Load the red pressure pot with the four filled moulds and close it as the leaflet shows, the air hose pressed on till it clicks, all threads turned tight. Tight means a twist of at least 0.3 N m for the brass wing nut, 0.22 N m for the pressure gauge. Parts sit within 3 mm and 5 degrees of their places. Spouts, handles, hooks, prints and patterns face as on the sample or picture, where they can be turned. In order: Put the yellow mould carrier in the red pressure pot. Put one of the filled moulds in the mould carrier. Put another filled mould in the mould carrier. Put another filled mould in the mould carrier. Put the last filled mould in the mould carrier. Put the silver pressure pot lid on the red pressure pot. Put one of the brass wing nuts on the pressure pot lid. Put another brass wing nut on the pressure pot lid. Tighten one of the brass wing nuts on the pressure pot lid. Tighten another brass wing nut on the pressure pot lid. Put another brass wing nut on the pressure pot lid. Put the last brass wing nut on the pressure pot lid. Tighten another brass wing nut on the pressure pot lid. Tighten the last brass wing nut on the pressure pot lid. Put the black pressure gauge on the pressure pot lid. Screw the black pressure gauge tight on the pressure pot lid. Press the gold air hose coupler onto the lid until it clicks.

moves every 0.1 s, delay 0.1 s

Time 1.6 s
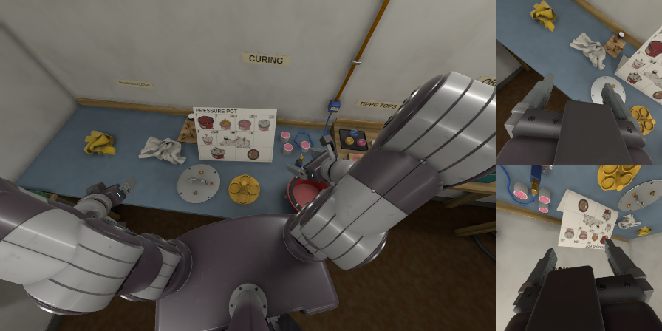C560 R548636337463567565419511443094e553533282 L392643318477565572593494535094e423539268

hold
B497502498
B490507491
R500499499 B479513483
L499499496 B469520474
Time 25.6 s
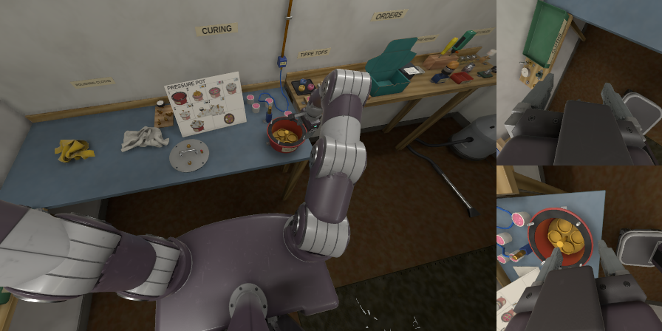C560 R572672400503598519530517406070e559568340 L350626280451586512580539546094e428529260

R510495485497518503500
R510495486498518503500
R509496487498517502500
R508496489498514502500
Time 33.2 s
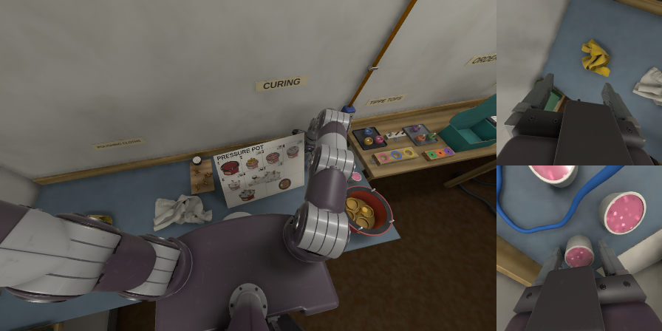C560 R583712393500600500472500404070e568605348 L350626280451586512580539546094e428529260

R500500499500500500460
R500500500500500500460
R500499500500500500460
R500499499501500500490
R500499499501500500490
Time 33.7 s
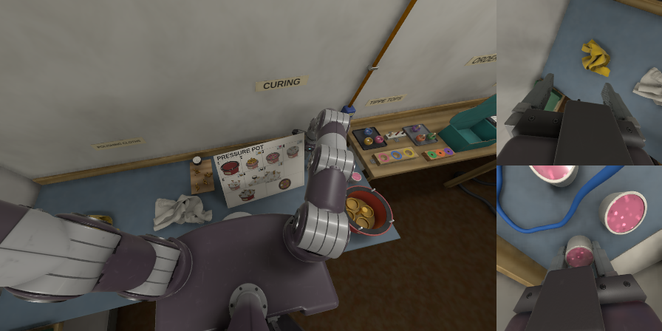C560 R583713393500600500472500404049e568605348 L350626280451586512580539546094e428529260

R500499499500500500490
hold
hold
hold
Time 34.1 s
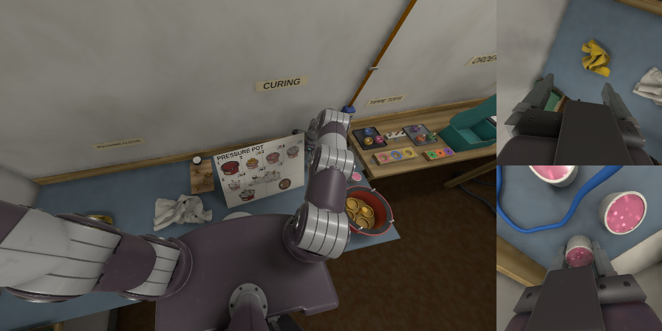C560 R583713393500600500472500404048e568605348 L350626280451586512580539546094e428529260

hold
R501490499
R501480498500502500500
R503465495500507500500
R505453491500512500500
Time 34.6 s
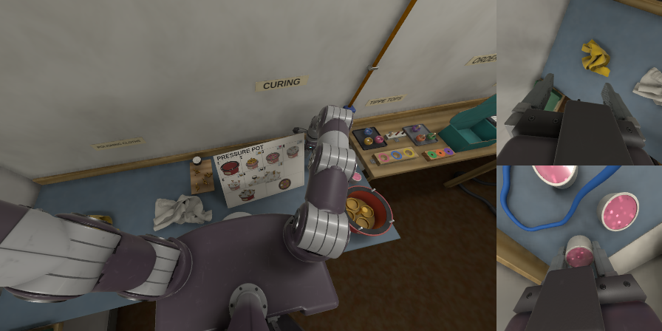C560 R583708393500600500470500405048e568601347 L350626280451586512580539546094e428529260

R510448484500515500500
R514451476499516500500
R520456468499516500500
R524462462499516501500
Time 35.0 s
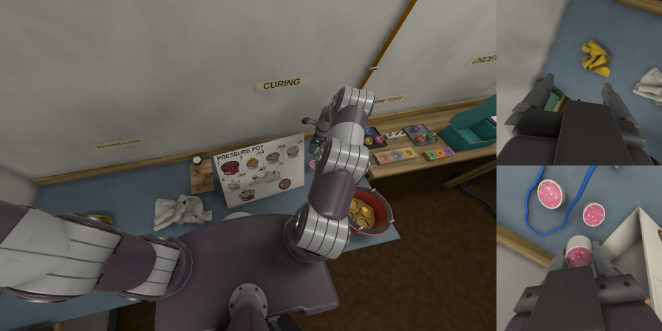C560 R587687385501600501450501413048e570582343 L350626280451586512580539546094e428529260

R527468458499516501500
R528471457499517500500
R529472456499516500500
R529474456499516500500
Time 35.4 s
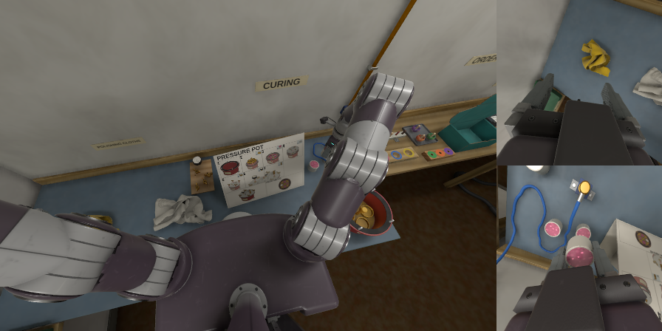C560 R598675369500600501432501427048e575566332 L350626280451586512580539546094e428529261

R530478454499516500500
R532482453499516500500
R533489453499516500500
R533496452499516500500
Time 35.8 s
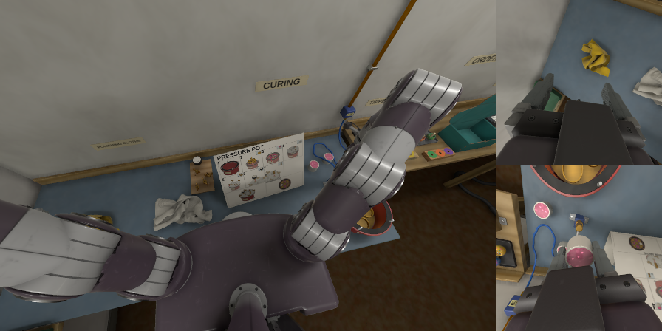C560 R610666350500600501417500444048e581556319 L350626280451586512580539546094e428529261

R533504452499516499500
R532510452499516499500
R529517456499515499500
R526522461500514500500
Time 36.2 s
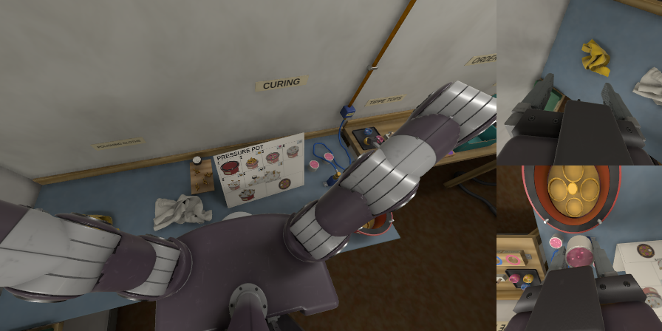C560 R623669331500600501406500465048e590555309 L350626280451586512580539546094e428529261

R518525472500512500500
R511525483500509499500
R505520493499505499500
R501513497
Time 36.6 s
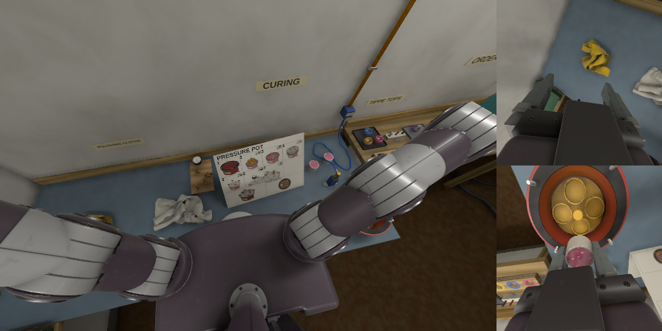C560 R629679321500600501402500479048e598562304 L350626280451586512580539546094e427529261

R500505499
hold
hold
hold
hold
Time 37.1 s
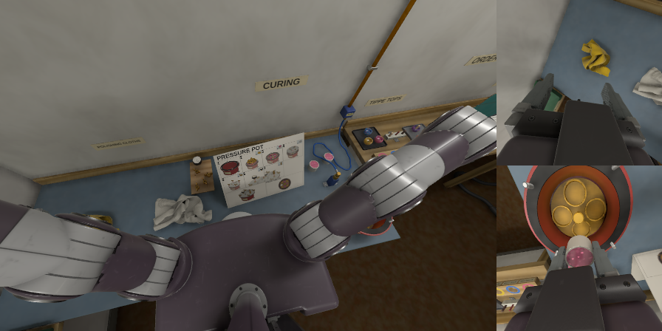C560 R630682321500600500402500480048e600564304 L350626280451586512580539546094e427529261

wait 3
R499499500
hold
hold
R499499500
hold
hold
R497507500
R495516500
R495525500
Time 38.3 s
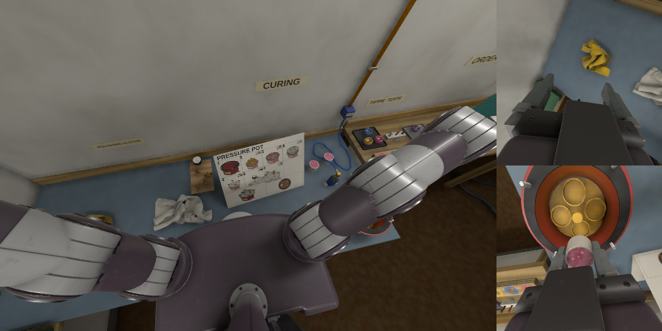C560 R629684321500600500402500480048e600565305 L350626280451586512580539546094e428529261

R496529500
R498531499
R499530499501500499500
R499527499
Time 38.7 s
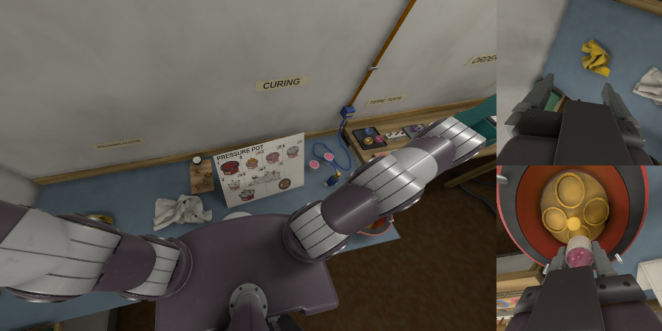C560 R628696321500600500402500480048e603574307 L350626280451586512580539546094e427529261

R499524500
R499520500
R499517500
R500513499
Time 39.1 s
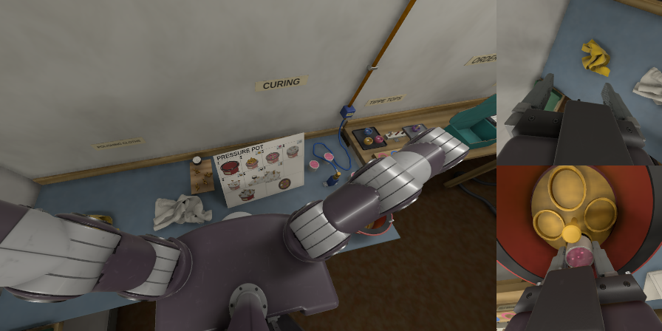C560 R628706321500600500402500480048e606583309 L350626280451586512580539546094e427529261

R500509499
R499504499
R499500500
hold
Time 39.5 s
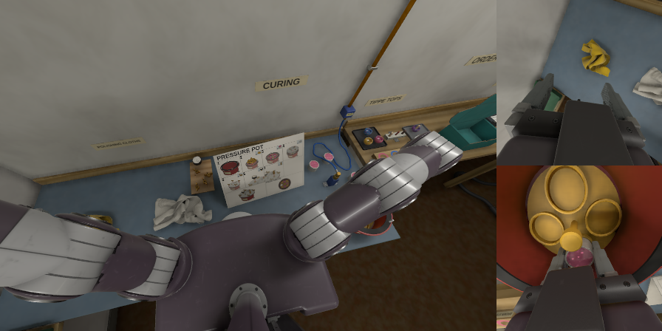C560 R628710321500600500402501480049e607587310 L350626280451586512580539546094e427529261

hold
R500500500500500500511
hold
hold
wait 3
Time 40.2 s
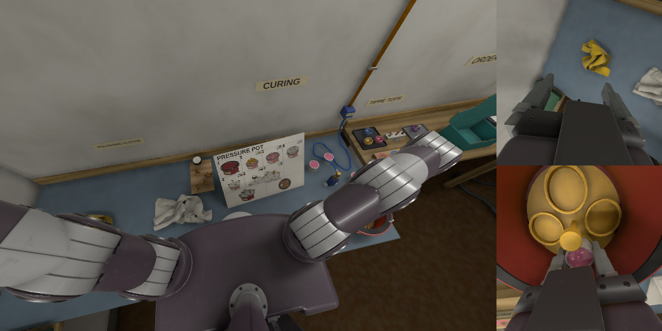C560 R628710321500600500402500480048e607587310 L350626280451586512580539546094e428529261

hold
hold
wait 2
R499491500
R500481500
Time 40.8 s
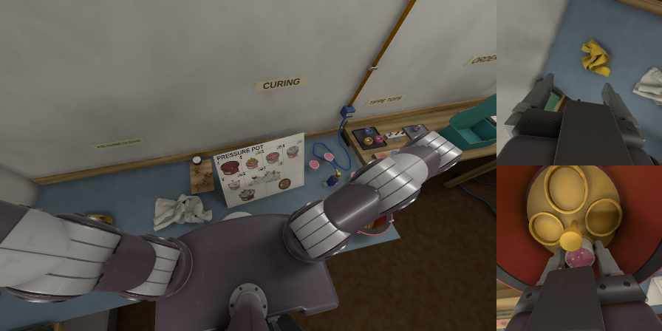C560 R628710321500600500402501480059e607587310 L350626280451586512580539546094e428529261

R500467500
R500457499
R499456501500497500500
R499461503500492501500
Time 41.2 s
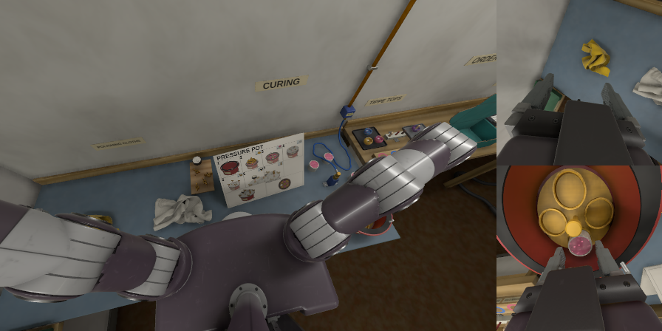C560 R628698321501600501402501480059e604577308 L350626280451586512580539546094e427529261

R499468509500486501500
R498473515499482500500
R497476521499481500500
R496479524500481500500
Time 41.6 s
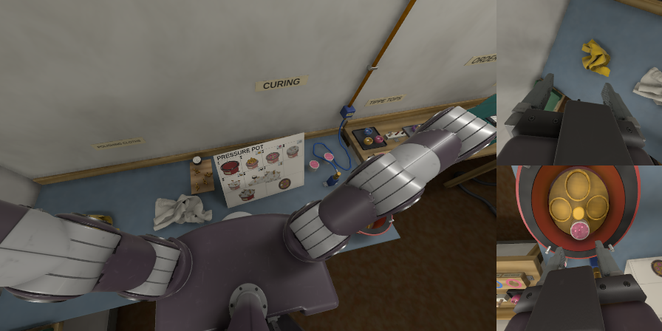C560 R627684325501600501407501463059e599566308 L350626280451586512580539546094e428529261

R496482526500481500500
R496484526500481501503
R496485527500480501500
R496487528500481500507
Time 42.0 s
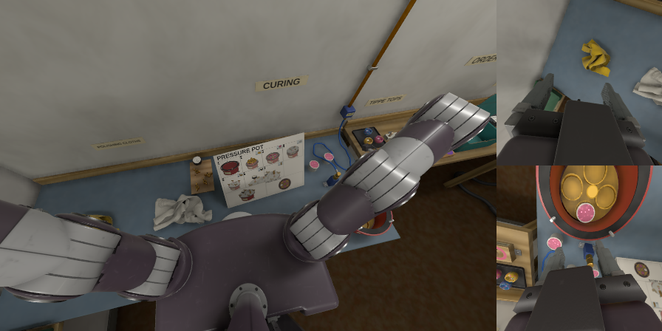C560 R626676335501600500421500439062e594562311 L350626280451586512580539546094e428529261

R496489529500481500500
R496490530500481500500
R496492530501481500500
R495494530501480500500
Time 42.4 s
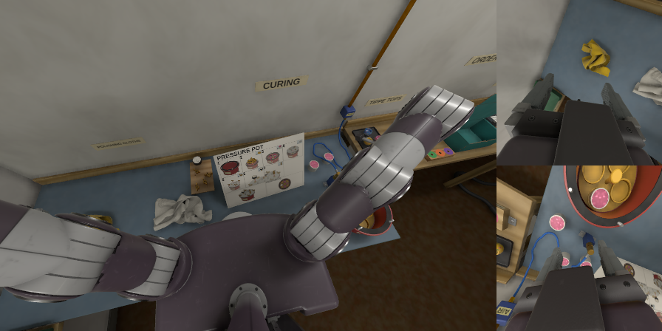C560 R625671348500600500441500419069e591563317 L350626280451586512580539546094e428529261

R495496530500480500500
R494499530500481500500
R493502530500481500500
R492504529501481500500
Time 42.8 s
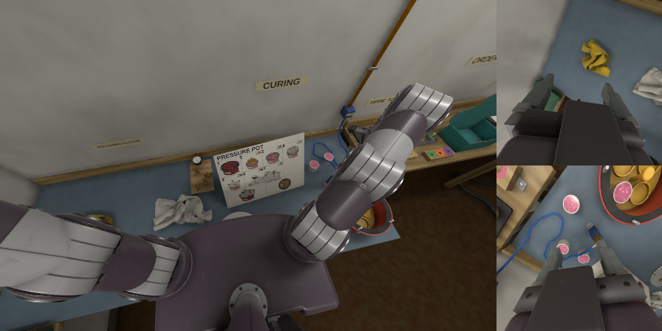C560 R623670360500600500467500406069e588566323 L350626280451586512580539546094e428529261

R490508527501481500500
R488510526501481500500
R486512523500481500500
R484514521500481500500
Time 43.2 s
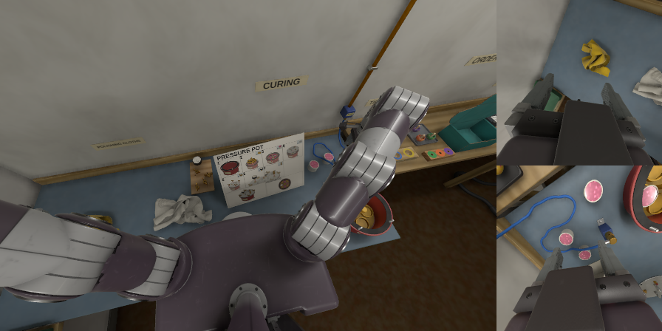C560 R619673372500600500494500400069e586573330 L350626280451586512580539546094e428529261

R484518518501480500500
R485521514501481500500
R487525510500481500500
R490527507500481500500
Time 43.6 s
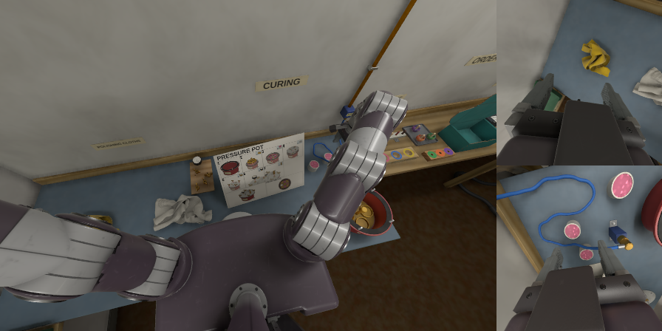C560 R613681380500600500522500402069e584580335 L350626280451586512580539546094e428529260

R493527504501482500500
R496526502501483500500
R498525500501486500500
R499522500501490500500
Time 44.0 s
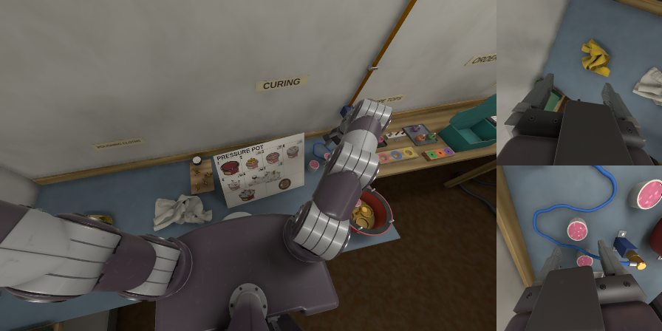C560 R610692383500600500547500412069e583590339 L350626280451586512580539546094e428529260

R499517499500494500500
R499511499
R500505499
hold
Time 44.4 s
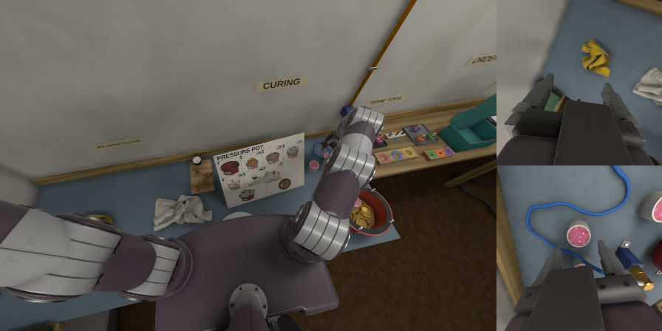C560 R609700383500600499556500417069e583597340 L350626280451586512580539546094e428529260

hold
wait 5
R500498498
hold
R500499499
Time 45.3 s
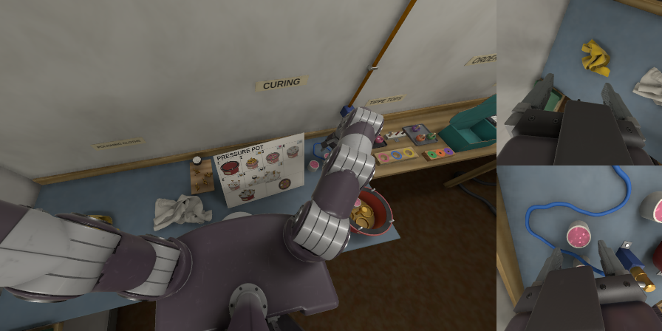C560 R609701383500600500556500417069e583597340 L350626280451586512580539546094e428529260

hold
hold
hold
R502499500501498500500
R504499501501495500500
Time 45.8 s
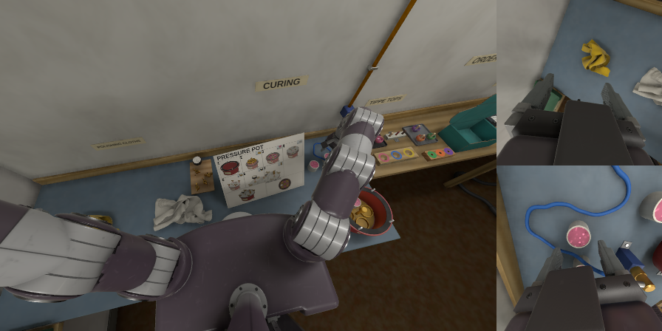C560 R609701383500600500556500417069e583597340 L350626280451586512580539546094e428529260

R506500502500493499500
R508503503500492499500
R506510503501493500500
R504517502501496500500
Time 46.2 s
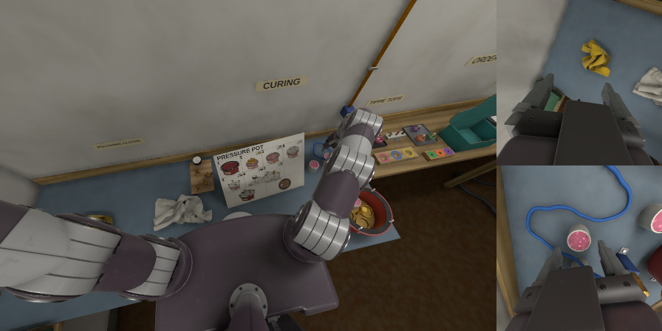C560 R612701384500600500563500422069e584599340 L350626280451586512580539546094e428529261

R502521500500498500500
R501520499
R500515499
R499509499
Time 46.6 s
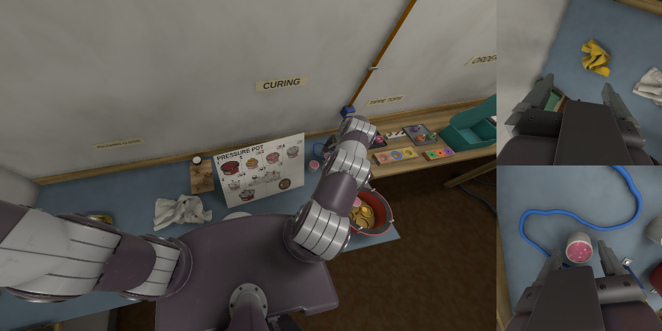C560 R613710385500600500566500425069e585608340 L350626280451586512580539546094e428529260

R499503499
hold
R500499499
R500499499500500500460
